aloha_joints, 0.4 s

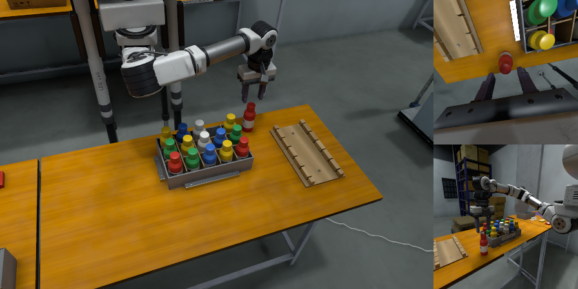R joints 13 112 -76 112 -65 93 104, 520 319 151, 0 1 -100, -1 -100 -1, 48. Torso joints 595. Base. Camera 1255 -124 824, -62 28 -73, 34 94 6
[0.220, 1.951, -1.330, 1.963, -1.134, 1.628, 1.812, 0.44, 0.595, 0.000, 0.000, 0.000]

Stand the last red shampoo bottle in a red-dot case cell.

[0.217, 1.915, -1.396, 2.006, -1.192, 1.572, 1.830, 0.44, 0.595, 0.000, 0.000, 0.000]
